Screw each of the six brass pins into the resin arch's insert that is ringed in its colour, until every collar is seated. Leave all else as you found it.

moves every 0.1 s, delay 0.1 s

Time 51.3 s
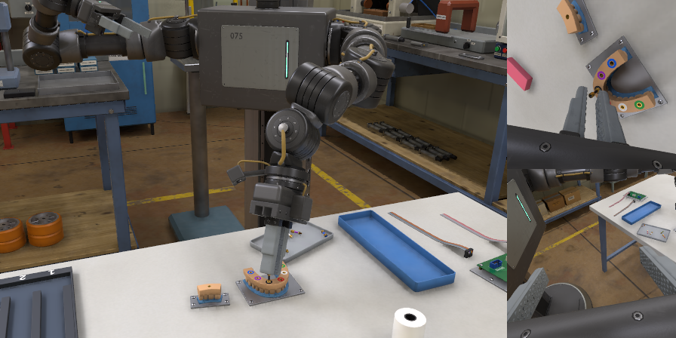C522 R435530553589542482485490402110e354546610 L506604418483587453531550581012e554545500

L500500500510446529500
L501500500510446529500
L501500500510446529500
L500500500511446530500
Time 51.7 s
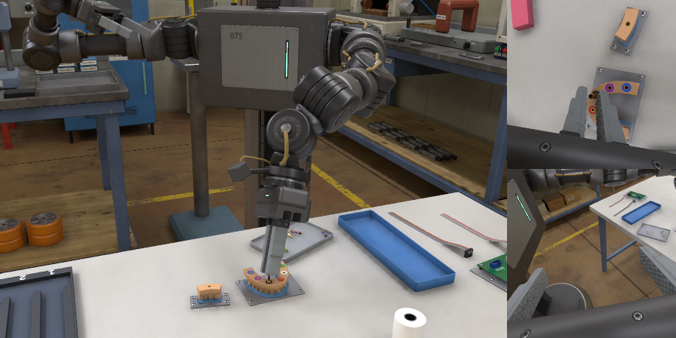C522 R435530553589542482485490402110e354546610 L506604418483587453461538584012e554548500

L500500500511446530500
L500500500511446529500
L500500500510446528500
L499499500510446529500
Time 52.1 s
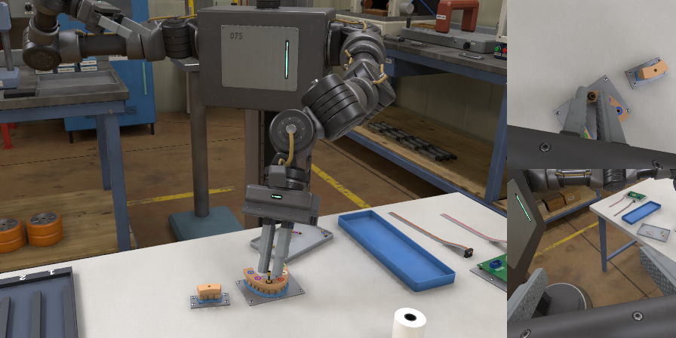C522 R435530553589542482484490402110e354546610 L507604418483587454407501536012e555552500

L500500500510446529500
L500500500510446530500
L500500500510446529500
L500500500510449527497
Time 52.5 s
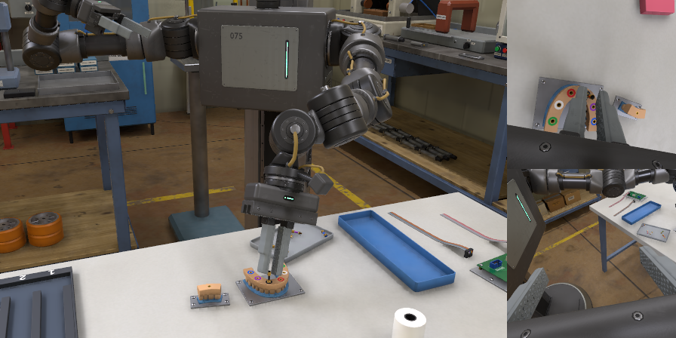C522 R435530553589542482485490402110e354546610 L506604418483587453420460456012e555560501

L500500500506467518497
L500500500502487507497
L500500500500499501497
hold
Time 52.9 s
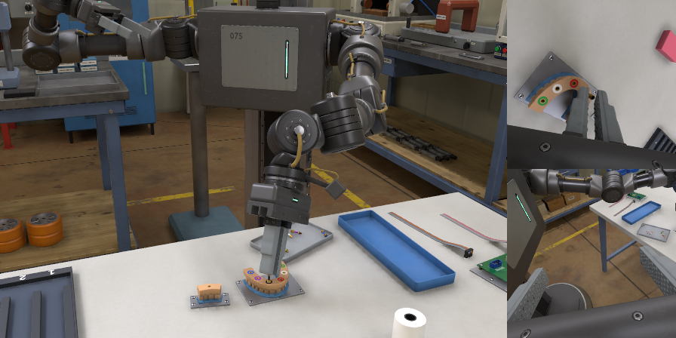C522 R435530553589542482485490402110e354546610 L506604418483587453443453433006e554563502

hold
hold
hold
L500500500496520489500e503489497
L500500500492540478500
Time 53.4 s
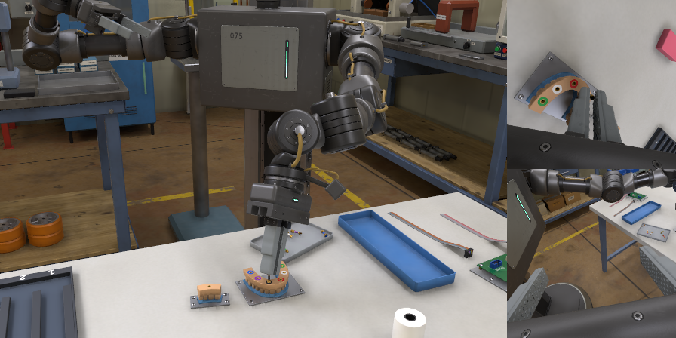C522 R435530553589542482485490402110e354546610 L506604418483587453441453434006e554563502

L500500500490552472500
L500500500490553471500
L500500500490554471500
L500501500490554471506
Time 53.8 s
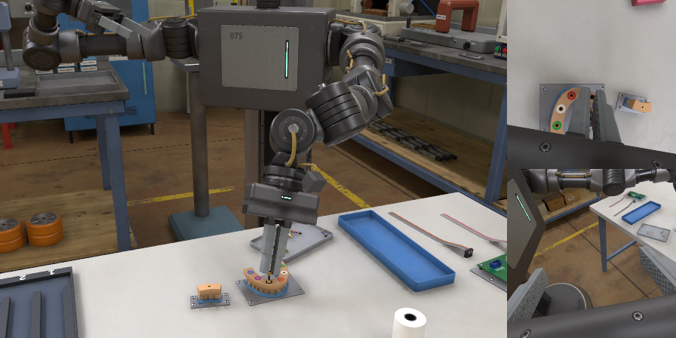C522 R435530553589542482484490402110e354546610 L506603418483587453403478494006e555556501

L500501500490554471506
L501501500490553471506
L501500500490554471500
L501500500490554471500
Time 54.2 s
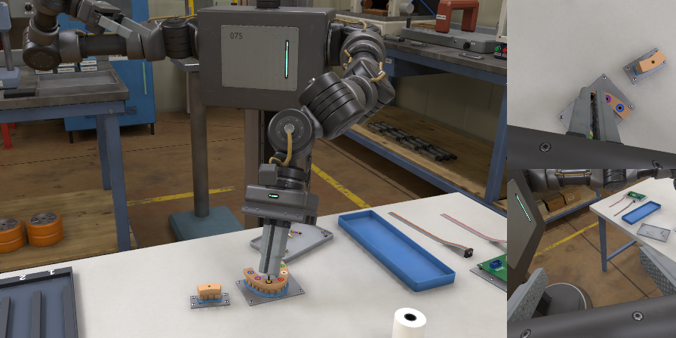C522 R435530553589542481484490402110e354546611 L506604418483587453430522568005e554550500

L501500500489554471500
L501500500489553471500
L501501499489553471500
L501501499489553471500
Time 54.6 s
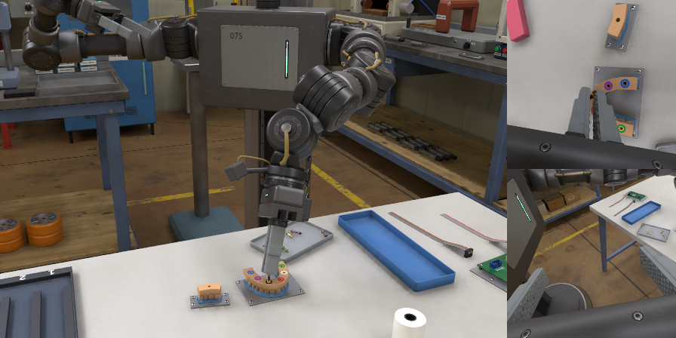C522 R435530553589542482485490402110e354546610 L506603418483587454503548588006e554546500

L500501499489554470500
L500501499489553471500
L500501499490554471500
L500501499490554471500
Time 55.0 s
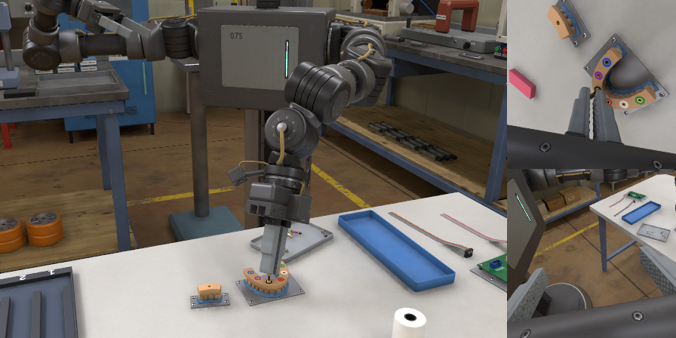C522 R435530553589542482485490402110e354546610 L506603418483587453575542551006e553543500

L500501499489554471500
L500502500489553471500
L500502500489554471500
L500502500490554471500
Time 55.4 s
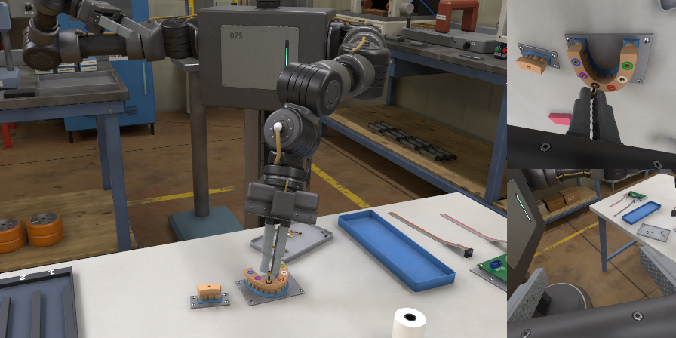C522 R435530553589542482485490402110e354546610 L506603418483587453599514490005e553541500

L500501499490554471500
L501501499490553471500
L501501499489553471500
L500501499489553471500
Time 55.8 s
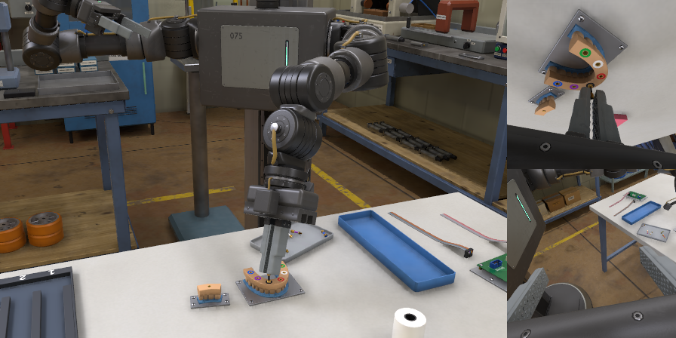C522 R435530553589542481484490402110e354546610 L506603418483587453557470424006e553536500

L500501499489554470500
L500501499490554471500
L500501499490554471500
L500501499490554471500
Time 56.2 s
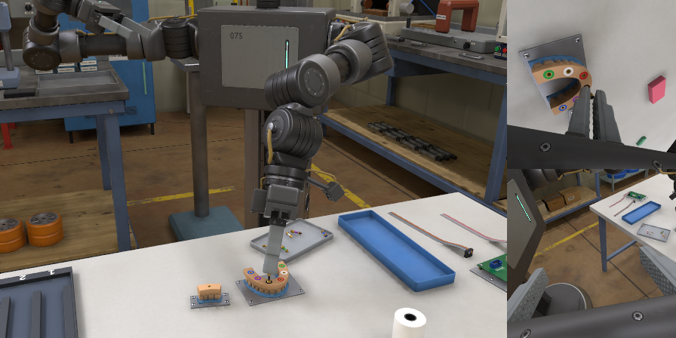C522 R435530553589542482485490402110e354546610 L506603418483587454479451415006e553532500

L500502500489554471500
L500502500490551472510
L500502500493535481507
L500502500497517491500
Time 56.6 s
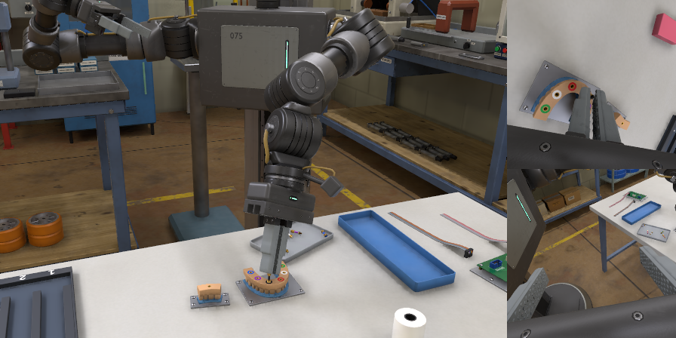C522 R435530553589542482485490402110e354546610 L507604418483587453420461455016e552527501

hold
hold
hold
hold
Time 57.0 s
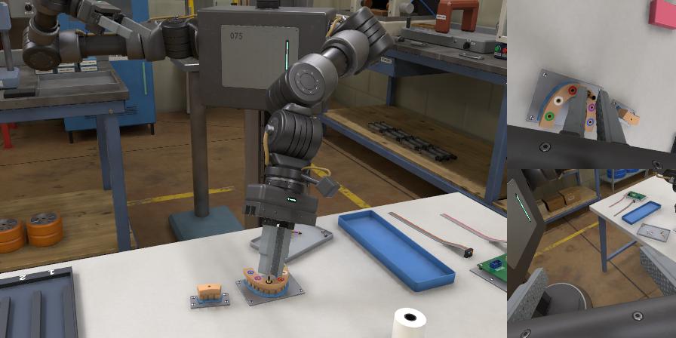C522 R435530553589542482485490402110e354546610 L507604418483587453417462459013e552527501

hold
hold
L500500500
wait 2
L500500500504480511500
L500500500508460521500
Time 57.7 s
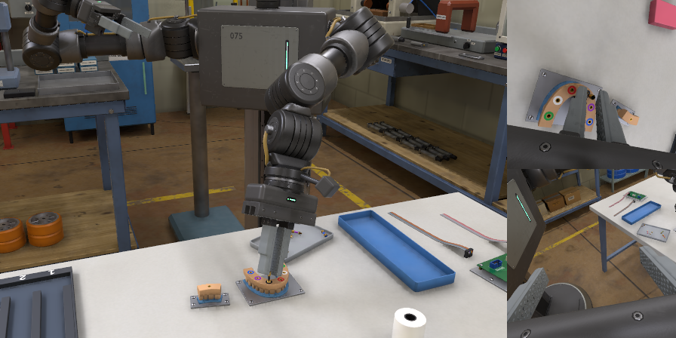C522 R435530553589542482484490402110e354546610 L506604418483587453418461458013e552527501

L501500500510447528500
L500500500510446529500
L500500500510446529500
L500500500511446529500
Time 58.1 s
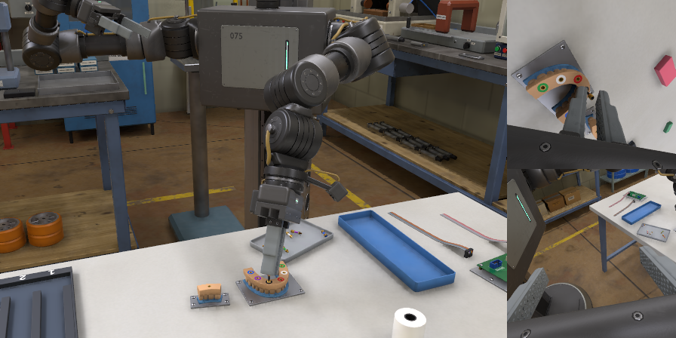C522 R435530553589542482484490402110e354546610 L506604418483587453481450415013e553531500

L501500500511446529500
L500500500510446529500
L500500500510446529500
L500500500510446529500
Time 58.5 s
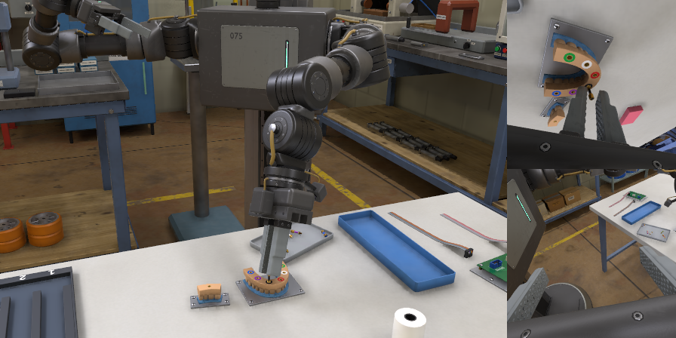C522 R435530553589542482485490402110e354546610 L506604418483587453567475430013e553537500

L501500500510446529500
L500500500510446529500
L500500500510446529500
L500500500511446529500
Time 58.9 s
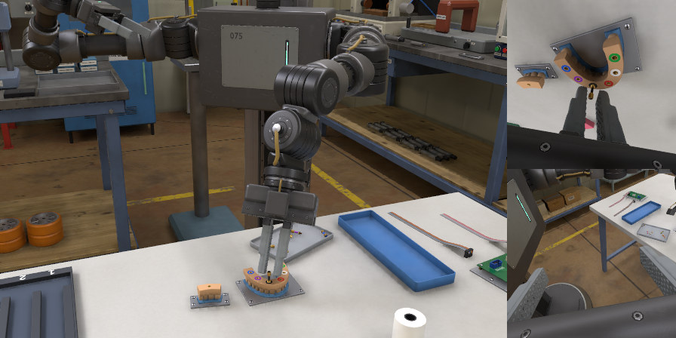C522 R435530553589542482485490402110e354546610 L506604418483587453598510483013e553540500

L500500500511446529500
L500500500510446529500
L500500500510446529500
L501500500510446530500
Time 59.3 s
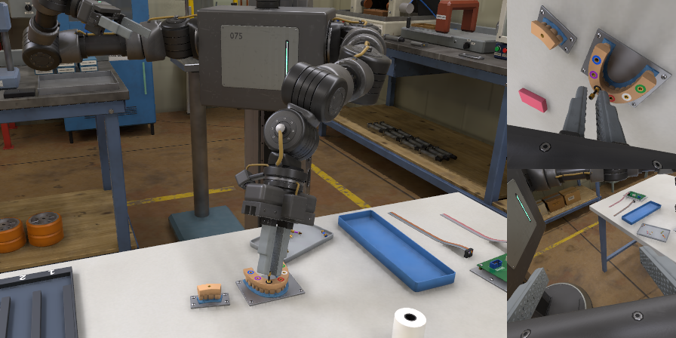C522 R435530553589542482485490402110e354546610 L506604417483587453566545560013e553544500

L500500500511446530500
L500500501511445529500
L499500501511445529500
L500500500510446529500
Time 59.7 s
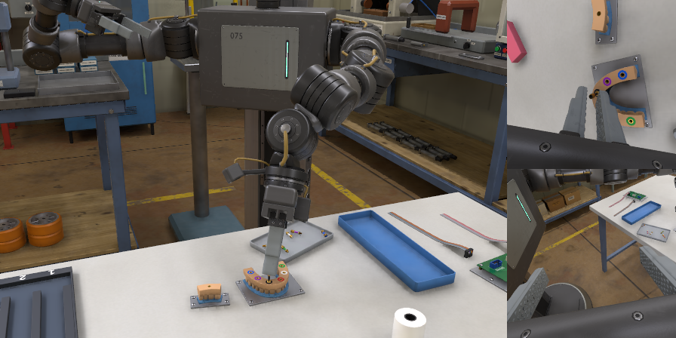C522 R435530553589542482484490402110e354546610 L506604418483587454490545589013e554547500

L501500499510446529500
L501500500510446529500
L500500500510446529500e501509501
L500500500510446529500
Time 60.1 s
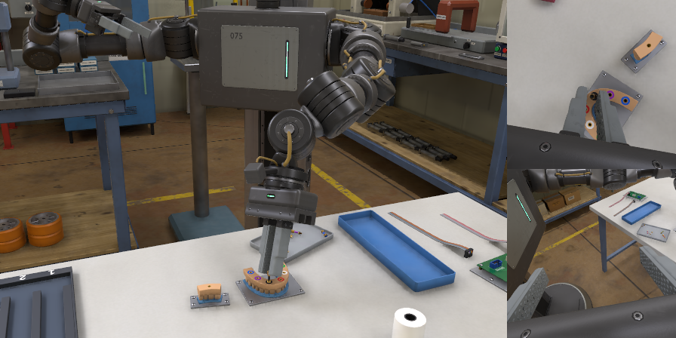C522 R435530553589542482485490402110e354546610 L507604418483587453420516558013e555552500

L500499500510446529500
L500500501510446530500
L500500500510447530500
L500500500510446530500
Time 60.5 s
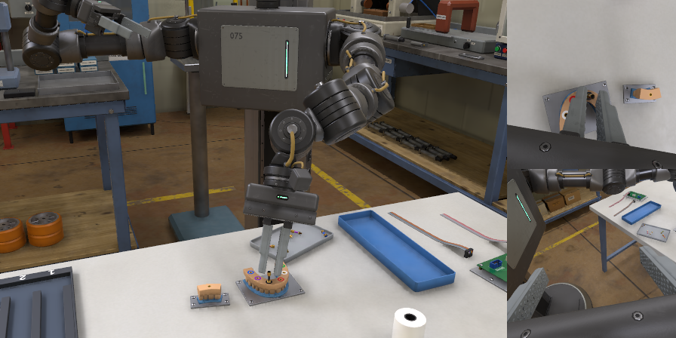C522 R435530553589542482485490402110e354546610 L507604418483587453403476490013e555557501

L499500500511446529500
L499501501511446529500
L500500500510446529500e495518505
L501500500509449527497
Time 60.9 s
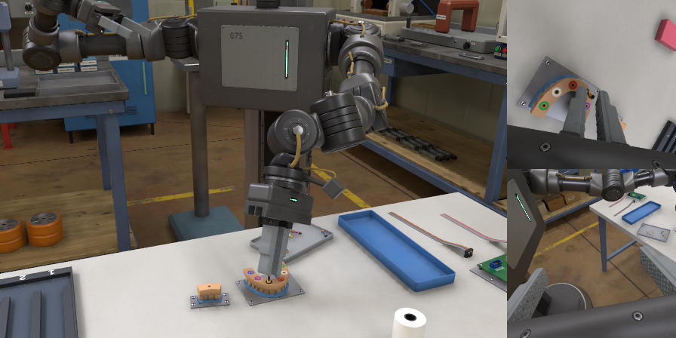C522 R435530553589542482484490402110e354546610 L506604418483587454441453434013e554562502

L501500500506467518500
L500500500502487507497
L500500499500499501497
L500500500500501499497
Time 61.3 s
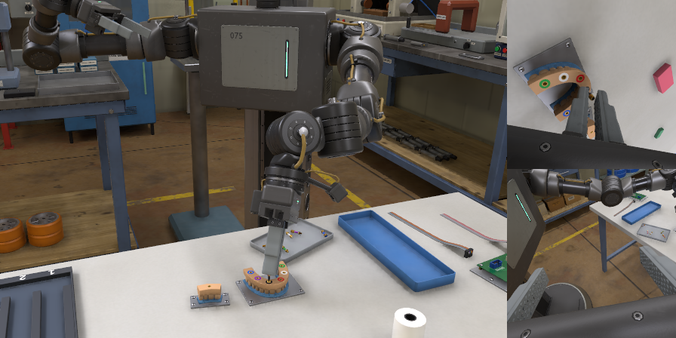C522 R435530553589542482485490402110e354546611 L506604418483587453480451415009e553567503

hold
hold
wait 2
L500500500496520490500
L500500500492540479500
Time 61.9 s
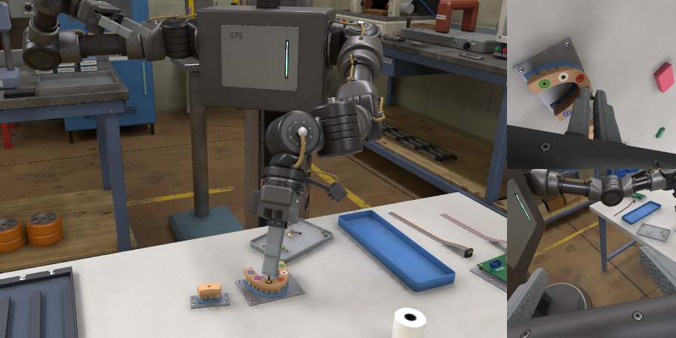C522 R435530553589542482484490402110e354546611 L506604418483587453478451416006e553566503

L500500500490552472500
L500500500490553471500
L500500500490554471500
L500500500490554471500
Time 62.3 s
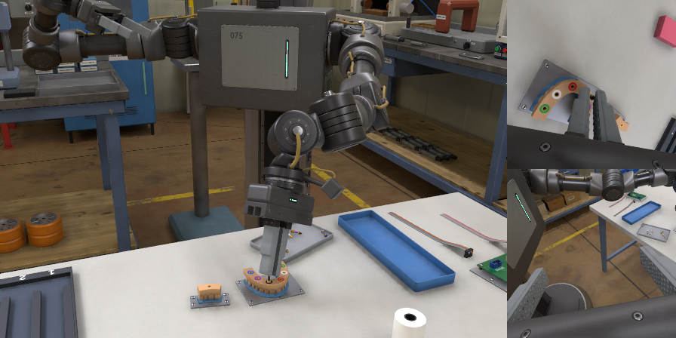C522 R435530553589542482485490402110e354546611 L506604418483587453423459451006e554560502

L501500500489554471497
L501499500489553471500
L500499500490553471500
L500499500490553471506
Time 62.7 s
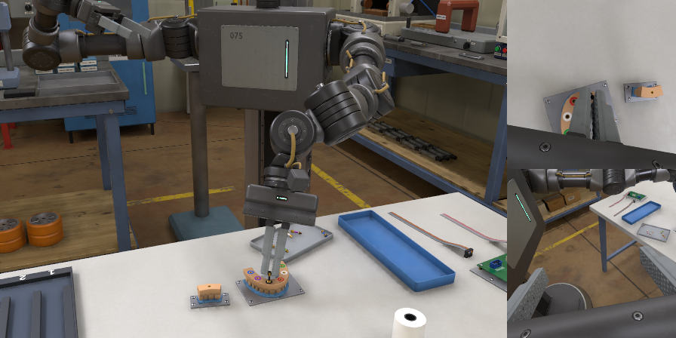C522 R435530553589542482484490402110e354546611 L506604418483587453405498530005e555553500

L501499500490554471500
L501499500489554471500
L501499500489554470500
L501499500489553470500
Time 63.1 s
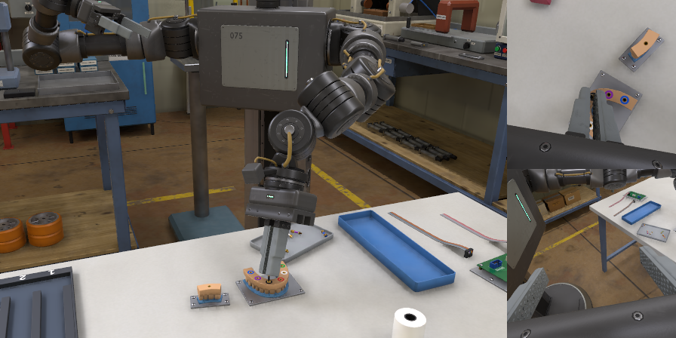C522 R435530553589542482484490402110e354546611 L506604418482587454446530578006e554550500

L501499500489554470506
L501499500489554471500
L501499500489554471500
L501499500489554471500
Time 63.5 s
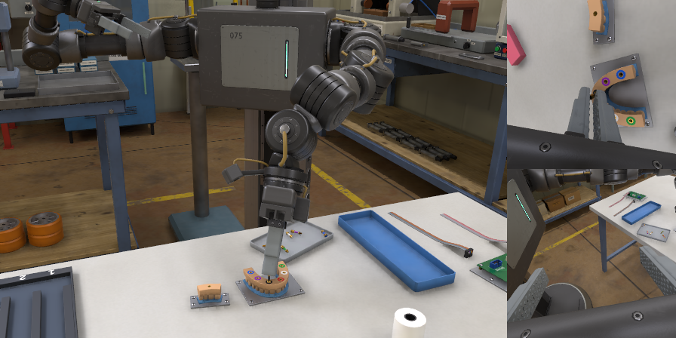C522 R435530553589542482485490402110e354546611 L506604418483587454524549584007e554546500

L500499500489554471500
L500500500490553471500
L500500500489554471500
L500500500489554471500
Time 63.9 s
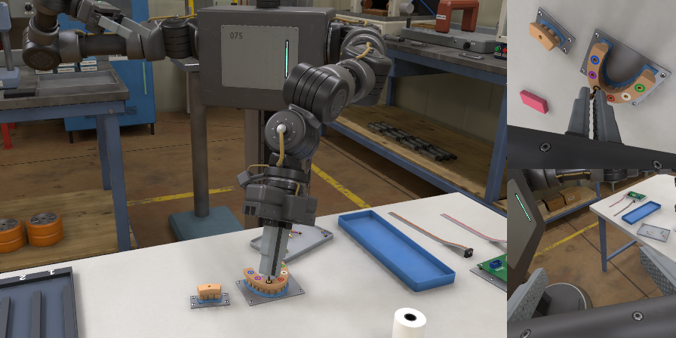C522 R435530553589542482485490402110e354546611 L506604418483587453591532527006e553542500

L500500500489554471500
L501499500490553471506
L501499500490553471506
L501499500490554471500
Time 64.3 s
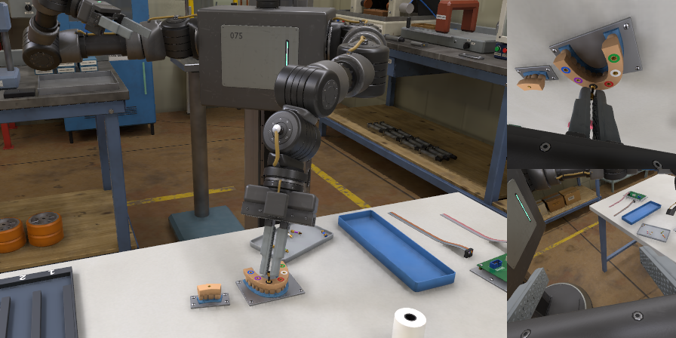C522 R435530553589542482485490402110e354546611 L506604418483587453593499464005e553540500

L501500500489554471500
L501500500489554471500
L501500500489553471500
L501500500489553470500
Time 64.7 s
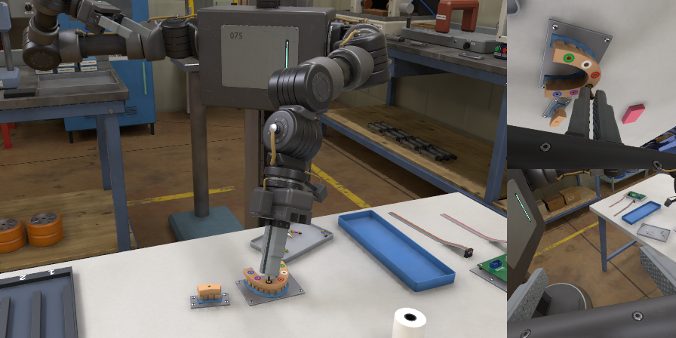C522 R435530553589542482484490402110e354546611 L506604418482587453539463416006e553536500

L501500499489553471500
L500501499490554471500
L500501499490554471500
L500501499490550472510
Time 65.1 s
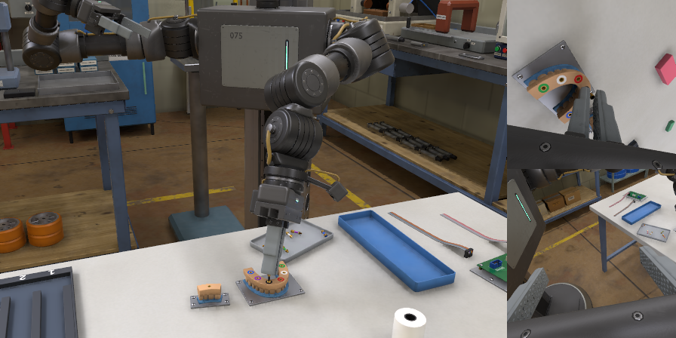C522 R435530553589542482485490402110e354546611 L506604418483587454450452428006e552530501

L500501500493535481506
L500501500496517491500
hold
hold
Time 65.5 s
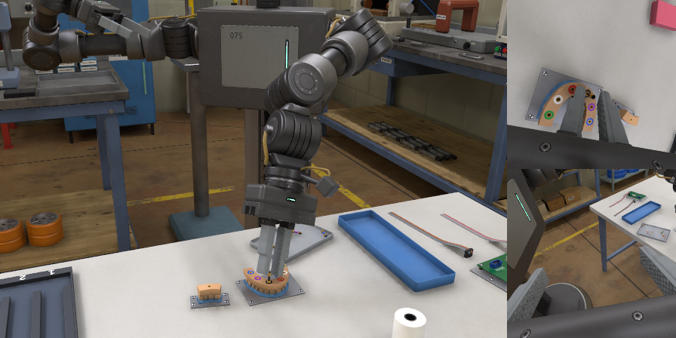C522 R435530553589542482485490402110e354546610 L506604418483587453417462459012e552527501

L500499500
hold
hold
hold
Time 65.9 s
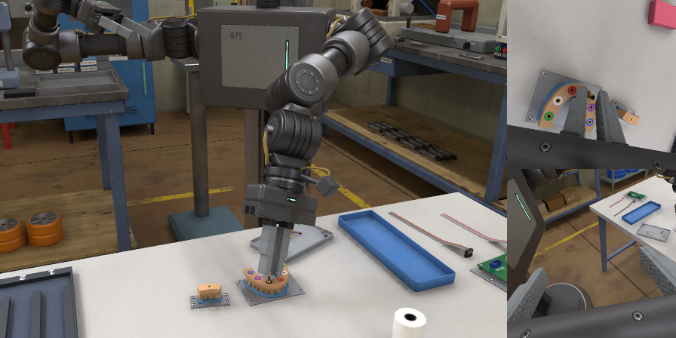C522 R435530553589542482484490402110e354546611 L506604418483587453417462459012e552527501

hold
L500500500504481510500
L500500500508463520500
L500500500510451527500
L501500500510449528500
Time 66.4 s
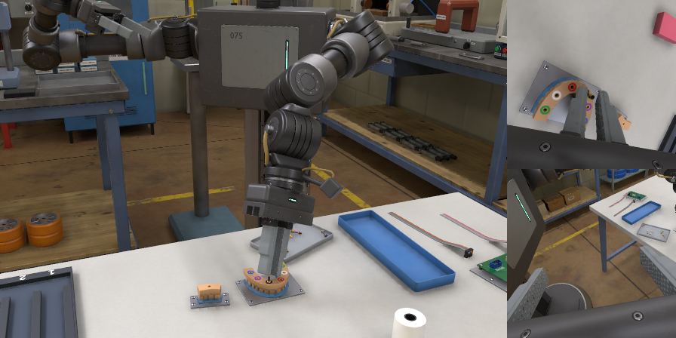C522 R435530553589542482484490402110e354546611 L506604418483587454441453434012e552530501

L500500500510449527500
L500500500509449527500
L499500500509450527500
L500500500509450527500
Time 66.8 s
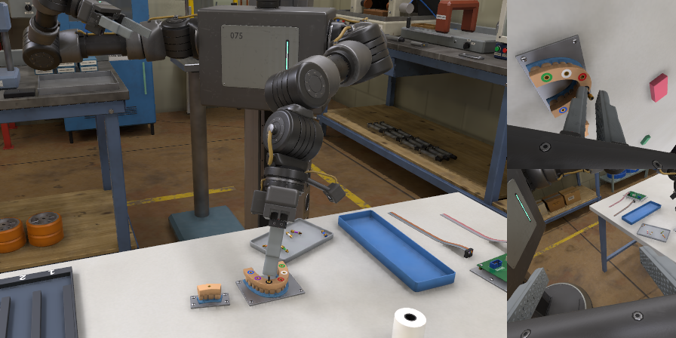C522 R435530553589542482485490402110e354546611 L506604418483587453505453412012e553534500

L501500500510450527500
L501500500510449527500
L500500500510449527500
L499500500510449528500
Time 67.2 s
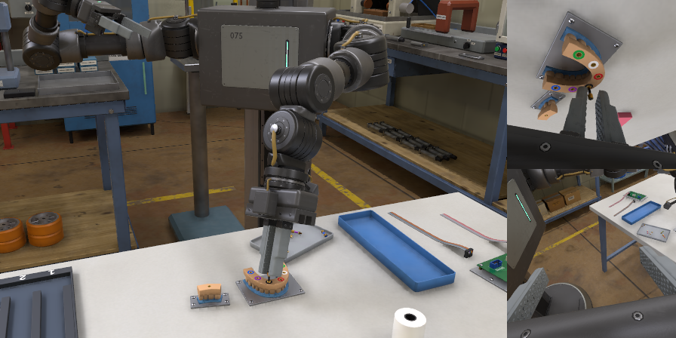C522 R435530553589542482485490402110e354546611 L506604417483587453578483440012e553538500

L500500500510449528500
L501500500510449527500
L501500500510449527500
L500500501509449527500
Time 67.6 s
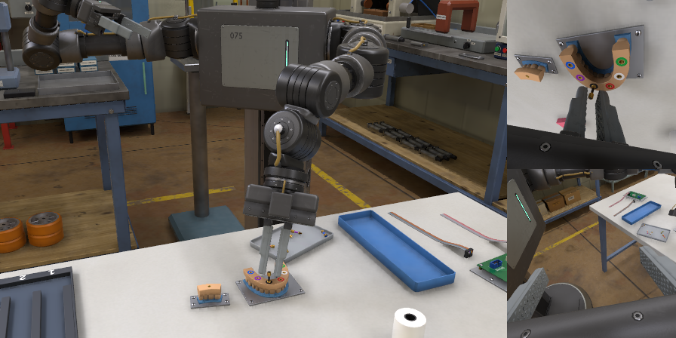C522 R435530553589542482485490402110e354546611 L507604417483587453598517495012e553541500

L500499500509449527500
L500500500510450527500
L500500500510450528500
L500501501510450527500
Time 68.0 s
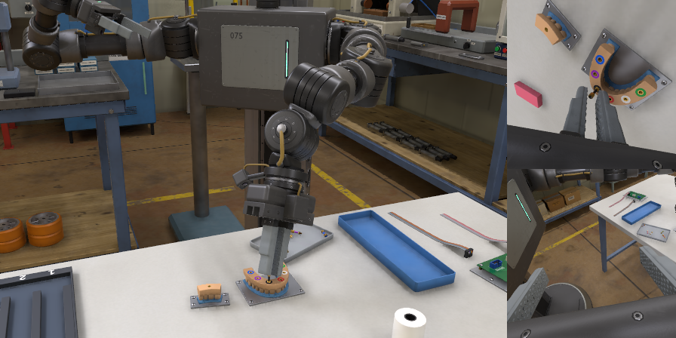C522 R435530553589542482485490402110e354546611 L506604417483587453560547565012e553545500

L500500500509449527500
L500500500510449527500
L500500500510449528500
L500499500510450527500
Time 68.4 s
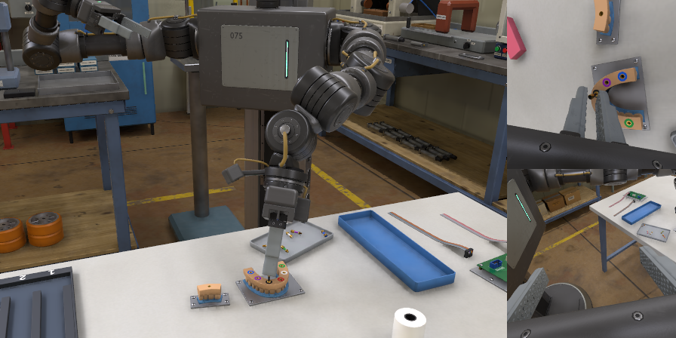C522 R435530553589542482484490402110e354546611 L506604418483587453497547588012e554548500

L500500500509449527500
L500500500509449527500
L500500500510449528500e503510500
L500499500510450528500
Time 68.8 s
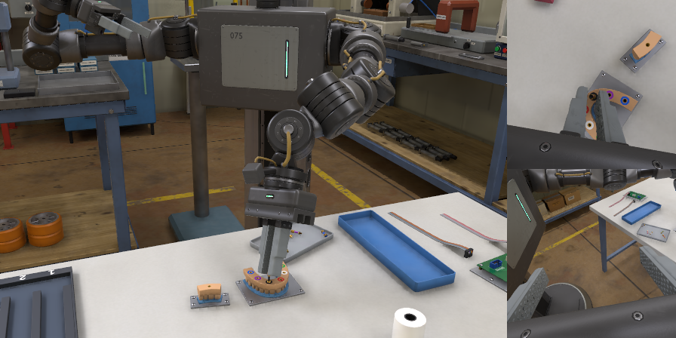C522 R435530553589542482484490402110e354546611 L506604418483587453422518560012e555553500

L500500500510450527500
L500501501509453525497
L500500500506469517500
L500500500502487507500
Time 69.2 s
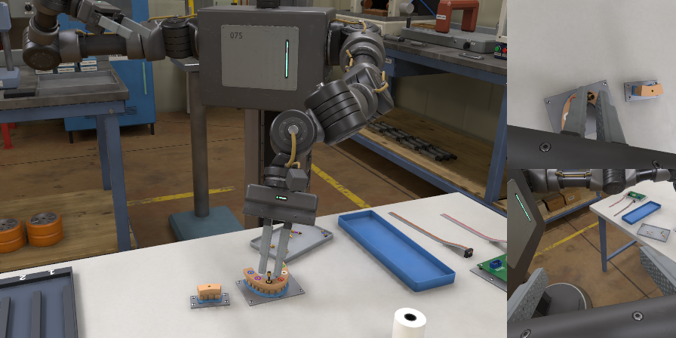C522 R435530553589542482485490402110e354546611 L506604418483587454402481501011e555557501

L500499500500498501497
hold
hold
hold
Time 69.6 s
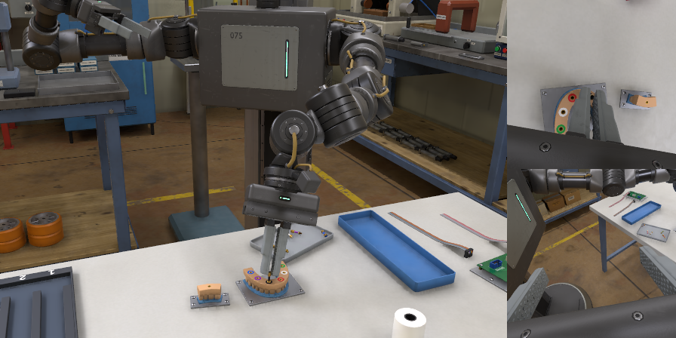C522 R435530553589542482485490402110e354546611 L506604418483587453402479496005e555557501

hold
L500500500496521489500
L500500500492541478500
L500500500490553471500
L500500500490553471500
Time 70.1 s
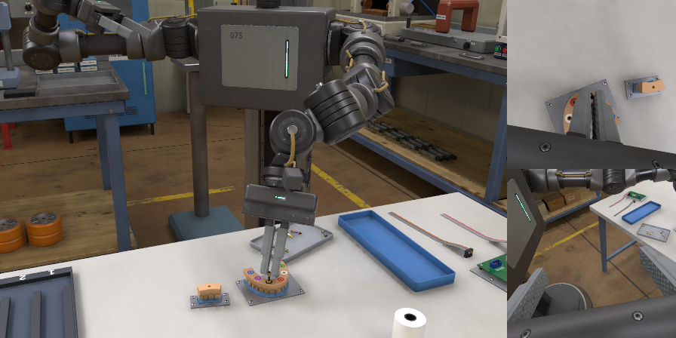C522 R435530553589542482484490402110e354546611 L506604418483587453408503538005e555554500

L501500500490553471500
L501500500490553471500
L501500500489554471500
L501500500489554471506
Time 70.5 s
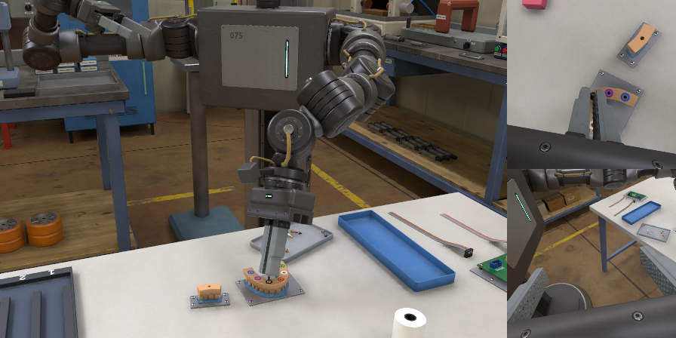C522 R435530553589542482484490402110e354546611 L506604418483587454453534582006e554550500

L501500500489554471500
L501501499489554470500
L501501499489553470500
L501501499489554470500
